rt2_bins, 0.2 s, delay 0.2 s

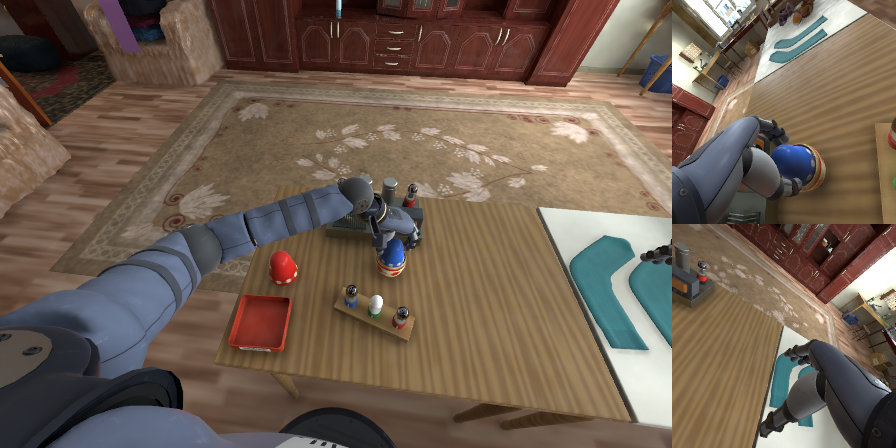R 463 -405 293, 0 0 -100, 100 0 0, 96, tips 15 -12 123, 21 106 124, 4 106 125, -13 107 122, -28 104 102. L 558 1 103, 1 -2 -100, -51 86 -2, 57, tips 15 -10 125, 24 -83 125, 7 -83 125, -10 -40 62, -22 -39 57. Base. Head 17 50. Camera 124 22 683, 61 19 -77, 29 -96 0

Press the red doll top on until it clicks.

0 128 128 128 128 128 128 0 128 128 128 128 128 128 128 128 128 128 128 128 128 128 128 127 133 149 128 128 128 80 128 128 128 128 128 128 128 128 128 128 128 129 128 128 128 128 128 128 128 128
